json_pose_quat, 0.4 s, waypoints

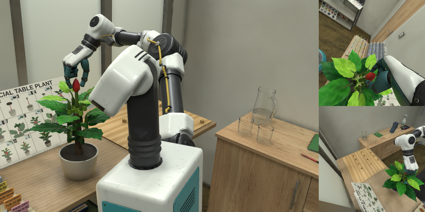R 510 -408 381, 1 0 -100, 48 88 1, 15, tips 16 27 124, 15 69 125, 7 45 69, -10 41 62, -22 40 56. Base. Camera -237 531 823, 37 -84 -40, -90 -43 6
{"arm": {"position": [0.510, -0.408, 0.381], "rotation": [0.007, 0.248, 0.969, 0.002], "gripper": 0.015, "thumb": [0.016, 0.027, 0.124], "index": [0.015, 0.069, 0.125], "middle": [0.007, 0.045, 0.069], "ring": [-0.010, 0.041, 0.062], "little": [-0.022, 0.040, 0.056]}, "base": [0.000, 0.000, 0.000]}

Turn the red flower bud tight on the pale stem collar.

{"arm": {"rotation": [0.006, 0.248, 0.969, 0.002], "gripper": 0.005, "thumb": [-0.002, 0.034, 0.124], "index": [0.032, 0.062, 0.125], "little": [-0.021, 0.040, 0.055]}}
